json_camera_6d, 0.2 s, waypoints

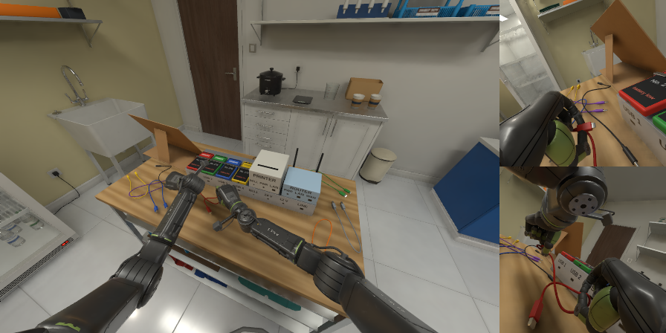R -141 131 748, -47 20 86, -30 -95 6, 0, tips 19 40 105, 20 49 106, 7 45 62, -10 43 56, -22 42 51. L -321 82 780, -18 41 90, 88 48 -4, 0, tips 15 -35 106, 19 -55 108, 7 -45 63, -10 -43 56, -22 -42 51. Base. Head 4 39. Camera 628, 0 -78 -63
{"right": {"position": [-0.141, 0.131, 0.748], "rotation": [-0.832, 0.231, -0.505, -0.298, -0.953, 0.055], "gripper": 0.000, "thumb": [0.019, 0.040, 0.105], "index": [0.020, 0.049, 0.106], "middle": [0.007, 0.045, 0.062], "ring": [-0.010, 0.043, 0.056], "little": [-0.022, 0.042, 0.051]}, "left": {"position": [-0.321, 0.082, 0.780], "rotation": [0.444, -0.780, 0.440, 0.878, 0.476, -0.043], "gripper": 0.000, "thumb": [0.015, -0.035, 0.106], "index": [0.019, -0.055, 0.108], "middle": [0.007, -0.045, 0.063], "ring": [-0.010, -0.043, 0.056], "little": [-0.022, -0.042, 0.051]}, "base": [0.000, 0.000, 0.000], "head": [0.067, 0.680]}

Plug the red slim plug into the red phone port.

{"right": {"position": [-0.141, 0.131, 0.748], "rotation": [-0.831, 0.231, -0.505, -0.298, -0.953, 0.055], "gripper": 0.000, "thumb": [0.020, 0.058, 0.093], "index": [0.023, 0.033, 0.093], "middle": [0.007, 0.045, 0.062], "ring": [-0.010, 0.043, 0.056], "little": [-0.021, 0.041, 0.051]}, "left": {"position": [-0.321, 0.082, 0.780], "rotation": [0.444, -0.780, 0.440, 0.879, 0.476, -0.043], "gripper": 0.000, "thumb": [0.020, -0.056, 0.093], "index": [0.023, -0.036, 0.093], "middle": [0.007, -0.045, 0.062], "ring": [-0.010, -0.043, 0.056], "little": [-0.022, -0.042, 0.051]}, "base": [0.000, 0.000, 0.000], "head": [0.067, 0.680]}
